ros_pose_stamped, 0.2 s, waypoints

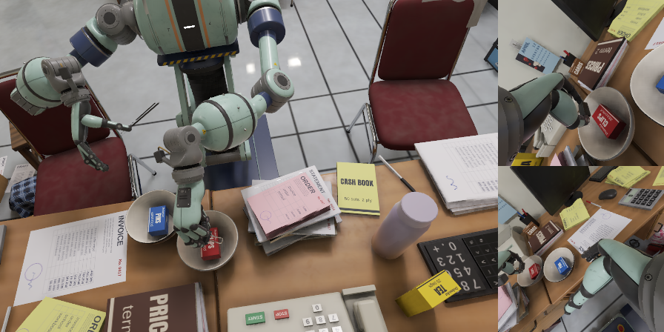R 495 -215 176, 34 73 -59, 64 -64 -42, 96, tips 15 -12 123, 21 106 124, 4 106 125, -13 107 122. L 736 -10 113, 22 25 -94, -94 32 -13, 14, tips 15 -27 124, 16 -69 125, 6 -44 63, -10 -42 56. Camera 1001 120 747, -56 -1 -83, 12 99 -9
right_pose: {position: {x: 0.4949, y: -0.2146, z: 0.1762}, orientation: {x: -0.854, y: -0.259, z: -0.302, w: 0.335}}
right_gripper: {position: 0.0960}
right_thumb: {thumb_x: 0.0149, thumb_y: -0.0120, thumb_z: 0.1231}
right_index: {index_x: 0.0211, index_y: 0.1056, index_z: 0.1242}
right_middle: {middle_x: 0.0039, middle_y: 0.1063, middle_z: 0.1253}
right_ring: {ring_x: -0.0125, ring_y: 0.1067, ring_z: 0.1216}
left_pose: {position: {x: 0.7356, y: -0.0101, z: 0.1130}, orientation: {x: -0.581, y: 0.796, z: 0.035, w: 0.164}}
left_gripper: {position: 0.0144}
left_thumb: {thumb_x: 0.0149, thumb_y: -0.0274, thumb_z: 0.1242}
left_index: {index_x: 0.0155, index_y: -0.0690, index_z: 0.1251}
left_middle: {middle_x: 0.0065, middle_y: -0.0445, middle_z: 0.0629}
left_ring: {ring_x: -0.0102, ring_y: -0.0424, ring_z: 0.0559}

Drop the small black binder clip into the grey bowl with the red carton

right_pose: {position: {x: 0.4950, y: -0.2144, z: 0.1762}, orientation: {x: -0.854, y: -0.260, z: -0.302, w: 0.334}}
left_pose: {position: {x: 0.7223, y: -0.0410, z: 0.0880}, orientation: {x: -0.582, y: 0.795, z: 0.035, w: 0.166}}
left_gripper: {position: 0.0004}
left_thumb: {thumb_x: 0.0161, thumb_y: -0.0438, thumb_z: 0.1202}
left_index: {index_x: 0.0175, index_y: -0.0530, index_z: 0.1210}
left_middle: {middle_x: 0.0065, middle_y: -0.0445, middle_z: 0.0628}
left_ring: {ring_x: -0.0101, ring_y: -0.0424, ring_z: 0.0558}
